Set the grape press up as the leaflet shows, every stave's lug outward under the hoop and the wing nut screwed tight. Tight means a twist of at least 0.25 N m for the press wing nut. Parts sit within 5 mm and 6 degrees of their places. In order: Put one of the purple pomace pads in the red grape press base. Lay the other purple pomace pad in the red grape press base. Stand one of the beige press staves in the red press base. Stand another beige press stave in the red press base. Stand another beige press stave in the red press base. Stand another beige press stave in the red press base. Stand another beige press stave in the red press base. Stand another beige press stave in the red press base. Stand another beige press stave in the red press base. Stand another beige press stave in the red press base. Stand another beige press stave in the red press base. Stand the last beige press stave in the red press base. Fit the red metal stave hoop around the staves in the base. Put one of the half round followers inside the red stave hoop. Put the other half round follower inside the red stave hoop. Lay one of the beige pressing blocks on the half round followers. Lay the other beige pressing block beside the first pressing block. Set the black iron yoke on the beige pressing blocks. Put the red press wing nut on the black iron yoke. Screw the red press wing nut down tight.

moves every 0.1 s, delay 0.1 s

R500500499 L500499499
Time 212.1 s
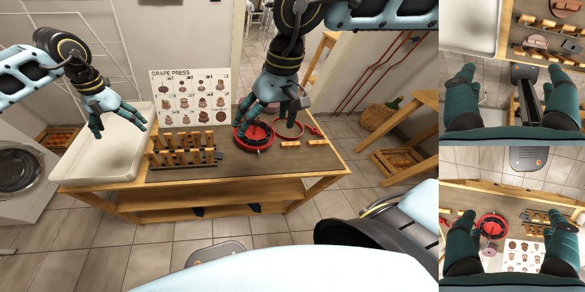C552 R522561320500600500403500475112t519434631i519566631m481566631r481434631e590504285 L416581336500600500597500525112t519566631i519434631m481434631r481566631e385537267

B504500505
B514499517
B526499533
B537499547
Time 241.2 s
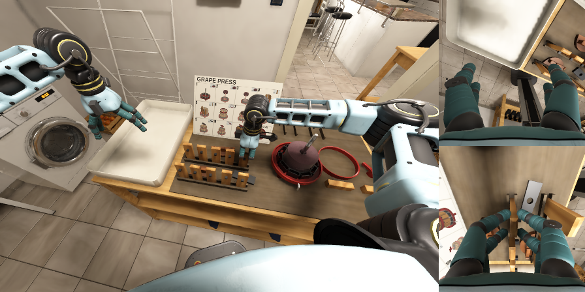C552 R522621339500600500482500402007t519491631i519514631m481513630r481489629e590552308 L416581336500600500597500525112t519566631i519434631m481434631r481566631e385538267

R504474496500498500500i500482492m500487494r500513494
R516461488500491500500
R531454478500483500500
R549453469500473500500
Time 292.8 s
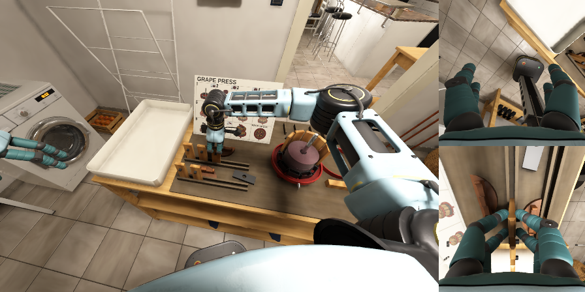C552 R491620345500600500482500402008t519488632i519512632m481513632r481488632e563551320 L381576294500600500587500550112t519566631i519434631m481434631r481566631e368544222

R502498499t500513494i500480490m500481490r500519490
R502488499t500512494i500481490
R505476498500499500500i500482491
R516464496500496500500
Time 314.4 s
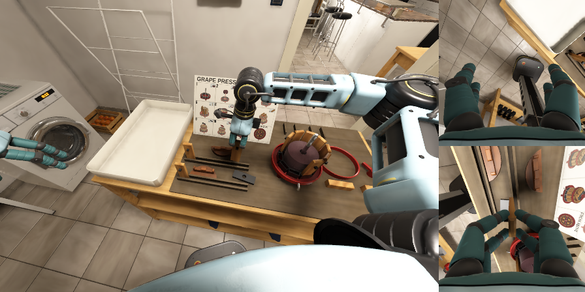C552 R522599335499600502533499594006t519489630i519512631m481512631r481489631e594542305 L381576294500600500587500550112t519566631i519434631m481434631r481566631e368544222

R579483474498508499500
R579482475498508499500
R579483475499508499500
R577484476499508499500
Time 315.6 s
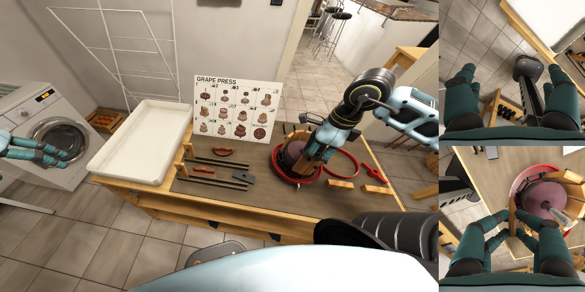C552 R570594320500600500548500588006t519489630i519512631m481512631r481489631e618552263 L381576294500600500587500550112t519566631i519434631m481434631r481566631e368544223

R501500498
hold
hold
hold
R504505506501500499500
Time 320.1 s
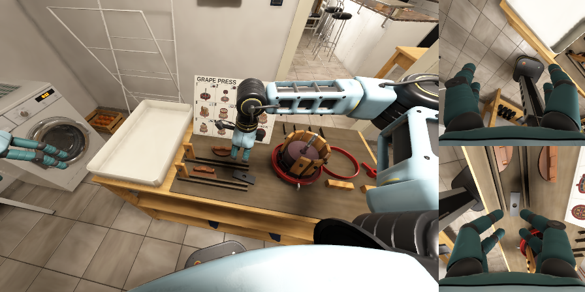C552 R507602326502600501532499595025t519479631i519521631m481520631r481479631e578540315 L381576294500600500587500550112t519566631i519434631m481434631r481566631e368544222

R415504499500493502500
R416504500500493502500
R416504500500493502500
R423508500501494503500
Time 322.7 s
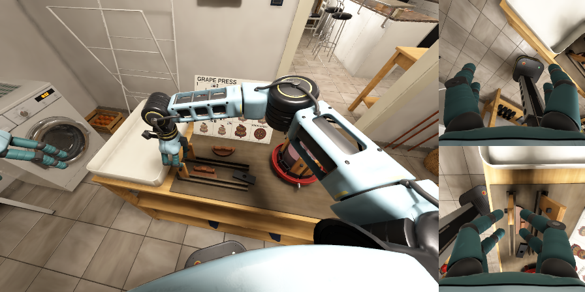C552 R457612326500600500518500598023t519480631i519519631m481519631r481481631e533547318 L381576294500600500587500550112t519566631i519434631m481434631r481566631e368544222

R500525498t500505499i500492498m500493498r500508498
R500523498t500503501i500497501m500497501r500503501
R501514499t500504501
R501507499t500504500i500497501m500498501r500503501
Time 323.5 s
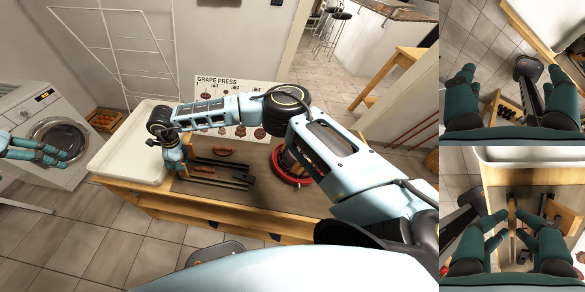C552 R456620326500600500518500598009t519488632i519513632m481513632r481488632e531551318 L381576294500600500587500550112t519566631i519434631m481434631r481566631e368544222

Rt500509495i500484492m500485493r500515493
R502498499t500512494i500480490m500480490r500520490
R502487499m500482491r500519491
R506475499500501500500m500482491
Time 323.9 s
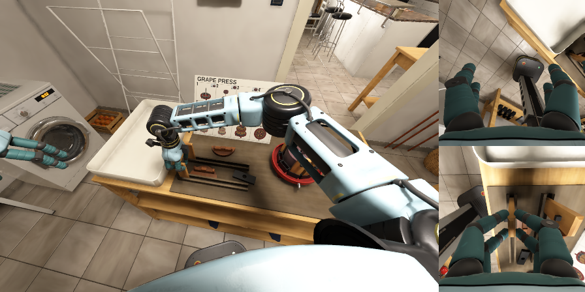C552 R456619326500600500518500598006t519488630i519511631m481512631r481489631e532550318 L381576294500600500587500550112t519566631i519434631m481434631r481566631e368544222

R520465500500505500500
R538461501500509500500
R559465502500515500500
R574472503500519500500
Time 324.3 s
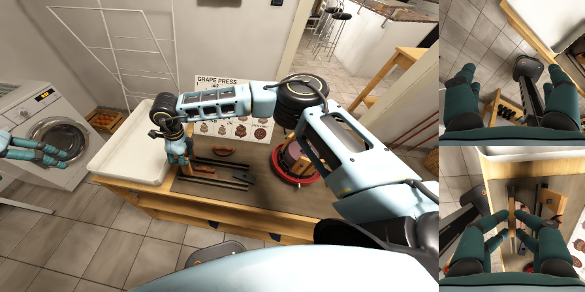C552 R466608326499600501526500596006t519488630i519511631m481512631r481489631e543544320 L382576294500600500587499550112t519566631i519434631m481434631r481566631e369544222

R583478503499521499500e578484497
R586481503499522499500
R587482502499523499500
R587482502499523499500
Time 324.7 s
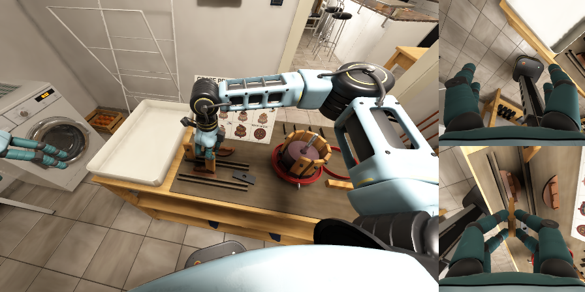C552 R493601328499600501549500587006t519488630i519511631m481512631r481489631e569540318 L381576294500600500587500550112t519566631i519434631m481434631r481566631e368544222

R587482502499523499500
R587482502499523499500
R587482502499523499500
R587483502499523499500
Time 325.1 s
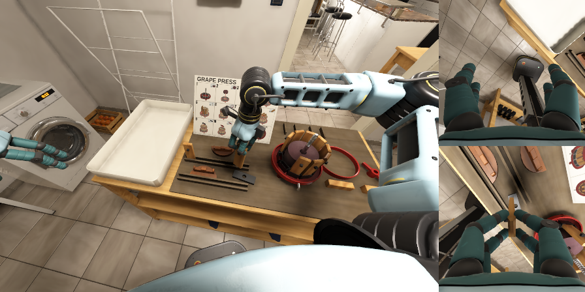C552 R521595329499600501570500572006t519488630i519511631m481512631r481489631e594540305 L381576294500600500587500550112t519566631i519434631m481434631r481566631e368544222

R587483502499523498500
R585484502499522498500
R576490502499520498500
R564498501499517499500
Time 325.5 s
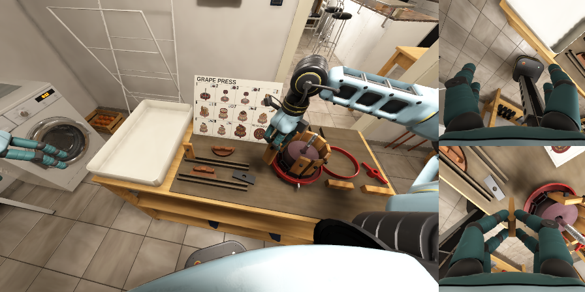C552 R548590330499600500585501552006t519488630i519511631m481512631r481489631e610545286 L381576294500600500587500550112t519566631i519434631m481434631r481566631e368544223

R545507501500512499500
R527511500500507499500
R513510500
hold
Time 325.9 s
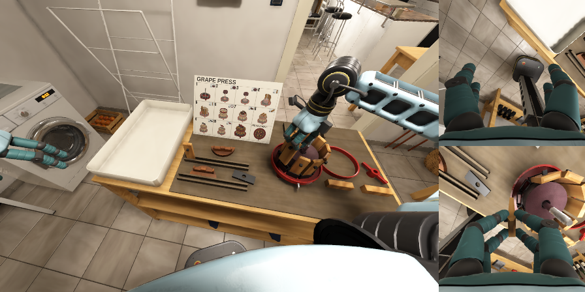C552 R560593331499600500590501543006t519488630i519511631m481512631r481489631e614548278 L381576294500600500587500550112t519566631i519434631m481434631r481566631e367544223

R502503499
hold
hold
hold
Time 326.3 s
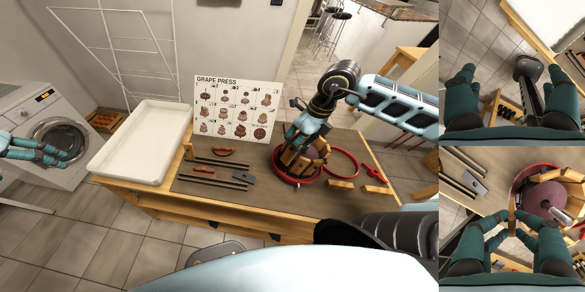C552 R560594331500600500590500543006t519488630i519511631m481512631r481489631e615548277 L381576294500600500587500550112t519566631i519434631m481434631r481566631e368544223

R500499499
hold
R499499499
R498499499
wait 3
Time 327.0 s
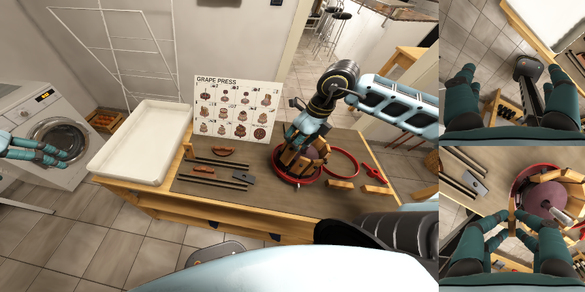C552 R559594331500600500590500543006t519488630i519511631m481512631r481489631e614548278 L381576294500600500587500550112t519566631i519434631m481434631r481566631e368544223

hold
R507505503500501499500
R513511507
R515518508
R513522506500501500500
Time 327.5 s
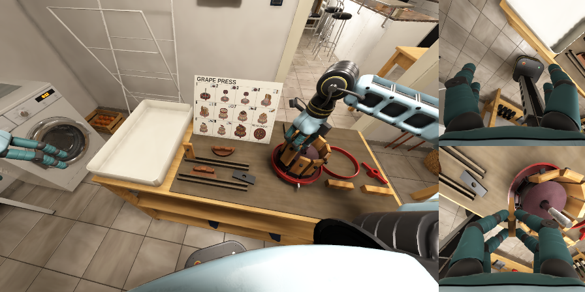C552 R562596332500600500591500542006t519488630i519511631m481512631r481489631e615548277 L381576294500600500587500550112t519566631i519434631m481434631r481566631e368544223

R508523503
R504521500
R501521499
R500520499
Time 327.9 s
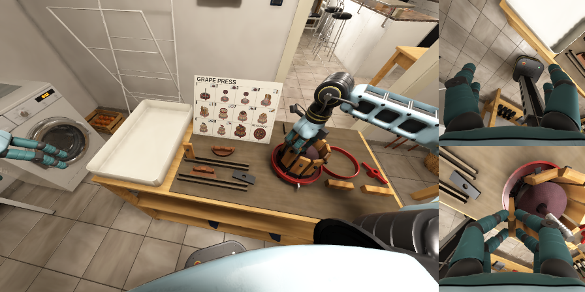C552 R564603334500600500591500541006t519488630i519511631m481512631r481489631e615549277 L381576294500600500587500550112t519566631i519434631m481434631r481566631e367544223

R500519499500500500500
R500516499
R500511498
hold
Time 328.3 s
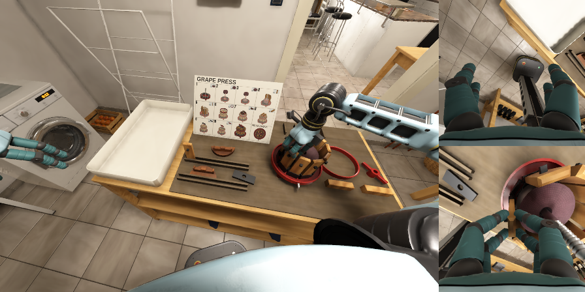C552 R564610334501600499591500541006t519488630i519511631m481511631r481489631e615550277 L381576294500600500587500550112t519566631i519434631m481434631r481566631e368544223

hold
hold
hold
hold
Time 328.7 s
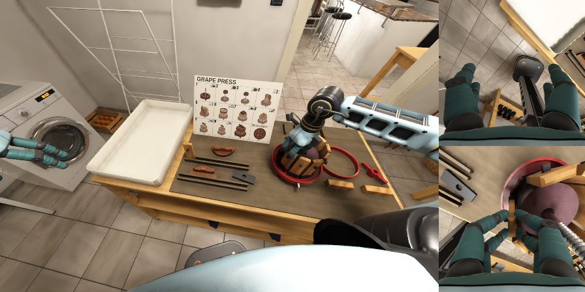C552 R564610334501600500591500541007t519488630i519512631m481512631r481488631e615550277 L381576294500600500587500550112t519566631i519434631m481434631r481566631e368544223

Rt500508497i500486494m500486494r500515493
R501499499t500503499i500495498m500495498r500505498
Rt500499500i500501500m500501500r500499500
Rt500497500i500503500m500503500r500497500
R500499499t500495500i500505500m500505500r500495500
Rt500492500i500508500m500508500r500491500
Rt500494500m500506500r500493500
hold
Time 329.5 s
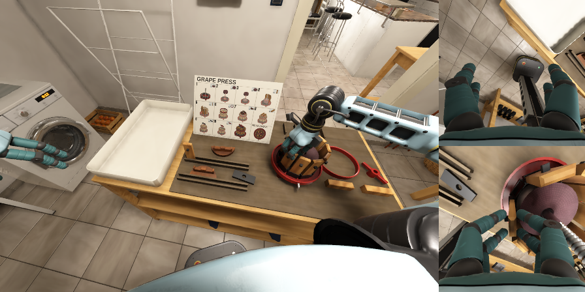C552 R564610334501600499591500541020t519481630i519518631m481518631r481482631e615550277 L381576294500600500587500550112t519566631i519434631m481434631r481566631e368544223

Ri500502500r500499500
Rt500500501
R500497499
R499487500
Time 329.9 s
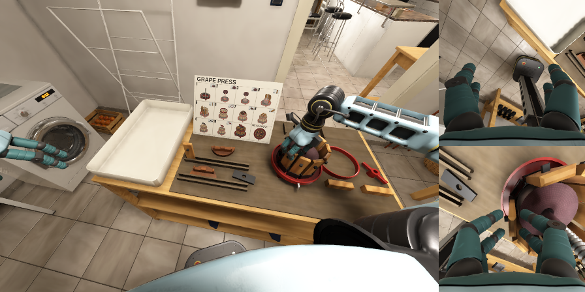C552 R564610334500600499591500541025t519479631i519521631m481520631r481479631e615550277 L381576294500600500587500550112t519566631i519434631m481434631r481566631e368544223

R494477500500498500500
R477472503500494500500
R458473506500489500500e483487535 Le501500501
R438483510500483500500e471482551
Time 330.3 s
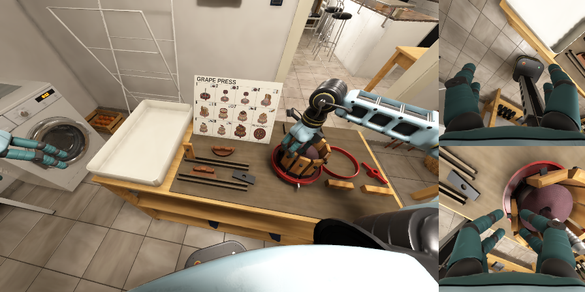C552 R560604334500600500590500544025t519480631i519521631m481520631r481480631e612548282 L381575294500600500587500550112t519566631i519434631m481434631r481566631e367544223

R425492512500480500500e461481559 Le501497500
R418499513500478500500
R415502512500478500500
R415504512501477501500
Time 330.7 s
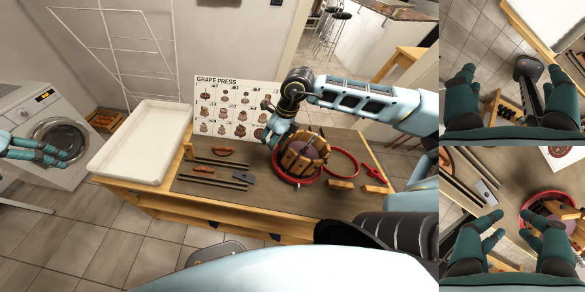C552 R536601339502600499577499563025t519480631i519521631m481520631r481480631e598542301 L381576294500600500587500550112t519566631i519434631m481434631r481566631e368544222

R414504512501477502500
R414504512501477502500
R414504512500477502500e424497533
R414505513501477502500
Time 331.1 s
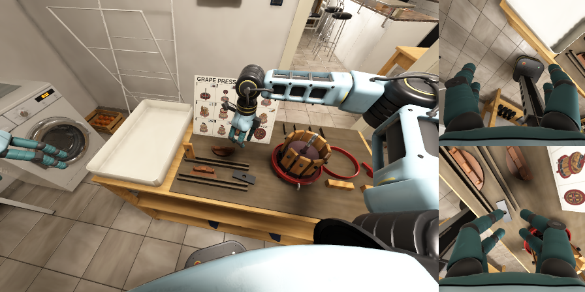C552 R508602343502600499559499581025t519480631i519521631m481520631r481480631e575541316 L381576294500600500587500550112t519566631i519434631m481434631r481566631e368544222

R414505513501477502500
R415505513501477502500
R417505512501478502500
R428511510501481502500
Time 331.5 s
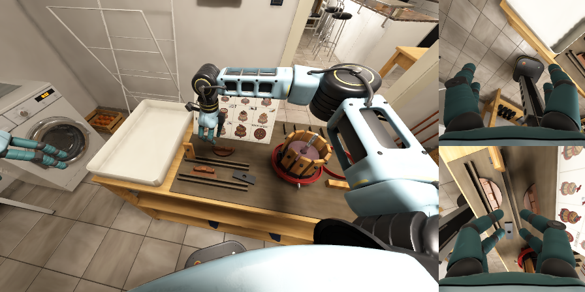C552 R480603348501600499536500593025t519480631i519521631m481520631r481480631e547542320 L381576294500600500587500550112t519566631i519434631m481434631r481566631e368544222

R442517508501484502500
R463520505501489502500
R481519503
R493514501
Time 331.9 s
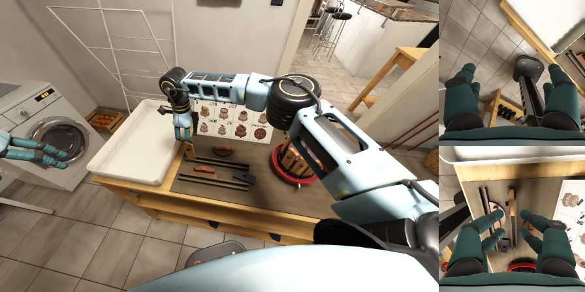C552 R462608351501600499519501598025t519480631i519521631m481520631r481480631e530547317 L382576294500600500587500550112t519566631i519434631m481434631r481566631e369544222

hold
hold
R501501499501500500500
hold
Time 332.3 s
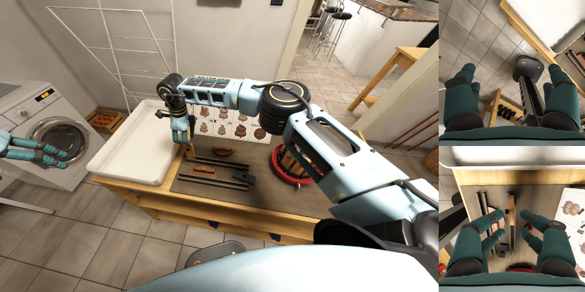C552 R460611351500600499518501598025t519480631i519521631m481520631r481480631e529548317 L381576294500600500587500550112t519566631i519434631m481434631r481566631e368544222

hold
hold
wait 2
R502500499
R503500499
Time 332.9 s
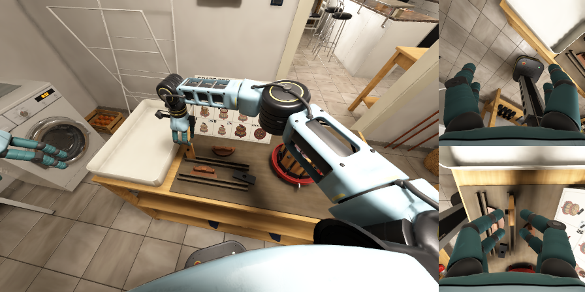C552 R460611351500600500518500598025t519480631i519521631m481520631r481480631e529548317 L381576294500600500587500550112t519566631i519434631m481434631r481566631e368544222

hold
hold
hold
hold
R502510499t500503499i500497499m500497499r500504499
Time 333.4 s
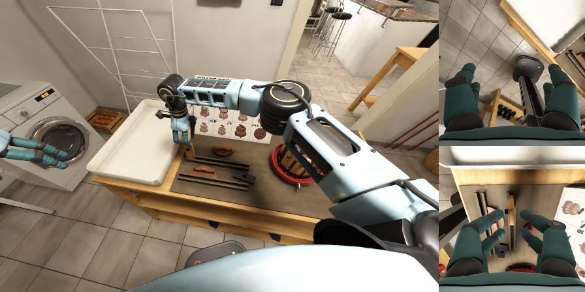C552 R461612351500600500518500598025t519480631i519521631m481520631r481480631e530548317 L381576294500600500587500550112t519566631i519434631m481434631r481566631e368544222

R502520498t500507498i500490497m500490497r500510497
R502525498t500503499i500496499m500496499r500504499
R502522498t500506498i500491497m500491497r500509497
R502514498t500503501i500499502m500499502r500501502
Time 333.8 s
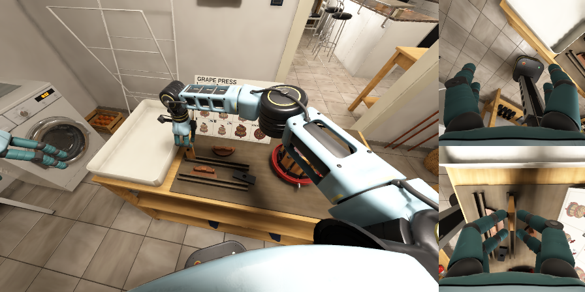C552 R461618351500600500518500598014t519484630i519515629m481514629r481486629e529551317 L381576294500600500587500550112t519566631i519434631m481434631r481566631e368544222

Ri500499502
Rt500497502i500504502m500504502r500497502
Rt500502499i500496498m500495498r500505498
Rt500510496i500484494m500484494r500516494
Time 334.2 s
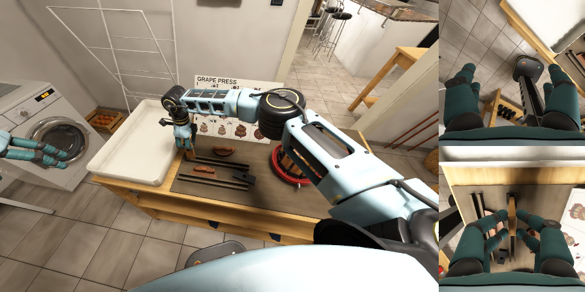C552 R461620351500600500518500598013t519485631i519514631m481515631r481486631e529552317 L381576294500600500587500550112t519566631i519434631m481434631r481566631e368544222

Rt500514494i500480491m500480491r500520491
Ri500483493
R501497499m500483492
R502488499
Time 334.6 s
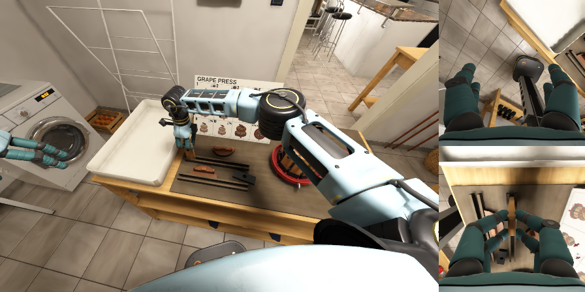C552 R461620351500600500518500598006t519488630i519511630m481512630r481489630e529552317 L381576294500600500587500550112t519566631i519434631m481434631r481566631e368544222

R505477499500501500500
R518466499500507500500
R533460498500515500500
R554464496500524500500
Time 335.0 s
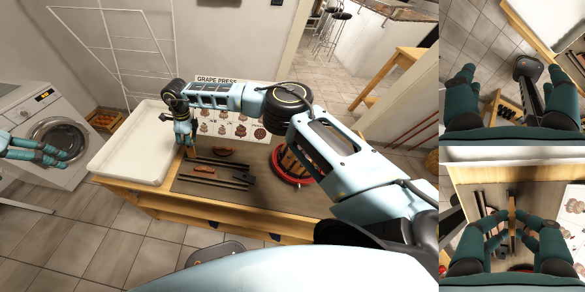C552 R465611351500600500525500597006t519488630i519511630m481512630r481489630e536547319 L382576294500600500587500550112t519566631i519434631m481434631r481566631e369544222

R569471495500531500500
R579478495499536500500
R583480495499538500500e576485493
R583481494499539500500
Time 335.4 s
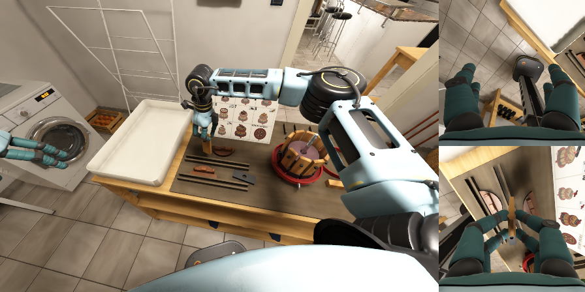C552 R488603349499600501558499581006t519488630i519511630m481512630r481489630e560542320 L381576294500600500587500550112t519566631i519434631m481434631r481566631e368544222

R583482494499539499500
R583482493498539499500
R583482494498538499500
R584482494498538500500
